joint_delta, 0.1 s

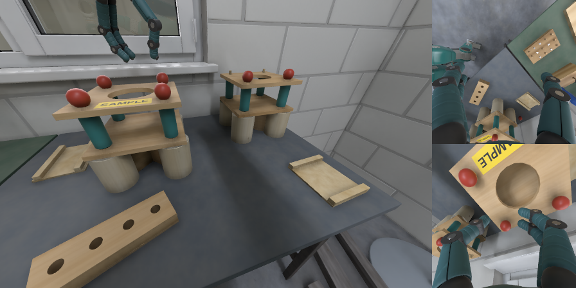R joints 93 47 -60 74 81 -105 9, 566 -198 295, 6 -14 -99, 81 59 -3, 48, tips 0 -33 145, 12 32 147, -12 32 146. L joints 110 88 -95 109 -72 82 61, 424 331 296, 1 0 -100, 94 34 1, 126, tips 0 75 146, 12 -74 147, -12 -74 147. Torso joints 475. Base. Head -43 34. Camera 168 -62 306, 60 -56 -56, -68 -73 0

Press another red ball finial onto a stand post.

R501494498488498501494499t500500499i500500500m500501500 L498495499492501499495500t500500500i500501500m500500500 B531509501 E501500
